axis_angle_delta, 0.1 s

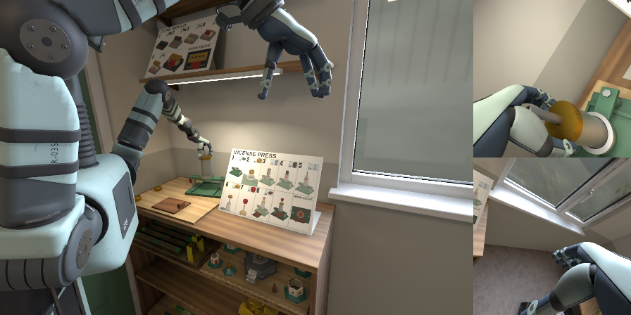R 474 -208 511, 0 0 -100, 100 0 0, 81, tips 13 -10 103, 18 89 104, 3 90 105, -11 90 102. L 381 579 214, 0 -1 -100, -83 -56 1, 55, tips 11 -5 104, 20 -73 105, 4 -72 105, -9 -35 48. Base. Camera 297 -560 507, 21 94 -26, 97 -23 -5

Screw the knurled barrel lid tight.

right position: 0.0 0.0 0.0
left position: 0.0 0.0 0.3; gripper: 7.0; thumb: 0.1 0.7 0.0; index: 0.0 -0.7 0.0; middle: 0.1 -0.8 0.0; ring: 0.0 0.1 0.5
base: 0.0 0.0 0.0
